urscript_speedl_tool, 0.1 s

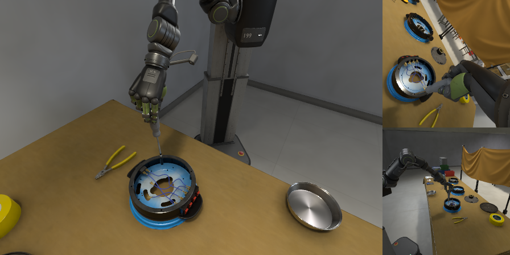R -100 318 411, -14 99 -2, -20 -4 -98, 18, tips 18 32 113, 25 65 113, 9 66 114, -12 41 61, -26 46 51. Camera 579, 1 66 75, 100 -2 0

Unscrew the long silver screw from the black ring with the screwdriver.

speedl(in_tool([-0.009, 0.007, -0.020, 0.13, -0.09, 0.85]), a=5)
rq_move(247)
set_thumb([0.000, 0.000, 0.000])
set_index([0.000, 0.000, 0.000])
set_middle([0.000, 0.000, 0.000])
set_ring([0.000, 0.000, 0.000])
set_little([0.000, 0.000, 0.000])
